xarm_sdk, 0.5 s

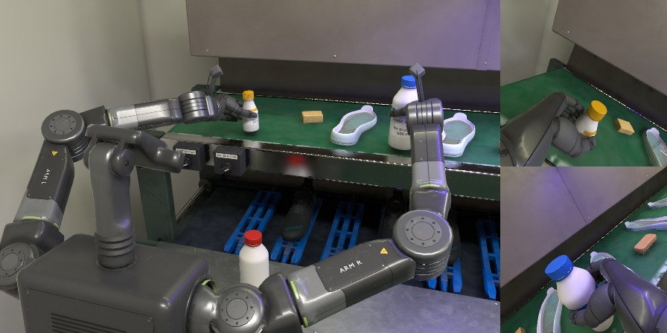R 712 -443 409, 71 58 -39, 63 -77 0, 64, tips 15 6 124, 21 84 125, 3 85 126, -12 85 121, -28 81 109. L 717 -18 369, 55 -70 -46, -78 -62 0, 38, tips 16 -19 124, 21 -71 125, 3 -72 125, -13 -69 122, -28 -87 110. Camera -506 -449 854, 84 30 -45, 32 -95 -4
right.set_servo_cartesian([712.1, -442.8, 408.8, -179.7, -66.8, 39.0])
right.set_gripper_position(564)
right.move_thumb(14.5, 6.1, 124.4)
right.move_index(21.2, 84.1, 125.3)
right.move_middle(3.5, 85.4, 125.6)
right.move_ring(-12.4, 85.1, 121.3)
right.move_little(-27.9, 80.7, 109.2)
left.set_servo_cartesian([716.7, -17.9, 368.7, 179.7, -62.9, -51.2])
left.set_gripper_position(332)
left.move_thumb(16.4, -18.8, 124.1)
left.move_index(20.7, -70.8, 125.4)
left.move_middle(3.3, -71.9, 125.2)
left.move_ring(-12.9, -69.3, 121.9)
left.move_little(-27.7, -86.9, 109.8)

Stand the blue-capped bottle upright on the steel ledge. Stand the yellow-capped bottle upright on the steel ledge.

right.set_servo_cartesian([709.9, -442.6, 444.1, -179.9, -66.9, 39.2])
right.set_gripper_position(433)
right.move_thumb(17.2, 40.8, 119.2)
right.move_index(21.0, 65.4, 123.3)
right.move_middle(3.7, 74.6, 124.2)
right.move_ring(-12.5, 80.1, 121.5)
right.move_little(-27.9, 80.5, 109.2)
left.set_servo_cartesian([716.5, -16.6, 401.8, 179.8, -62.9, -51.3])
left.set_gripper_position(204)
left.move_thumb(16.3, -49.5, 115.2)
left.move_index(20.3, -52.8, 120.5)
left.move_middle(3.8, -62.5, 122.8)
left.move_ring(-12.4, -65.0, 120.9)
left.move_little(-27.0, -88.6, 109.4)
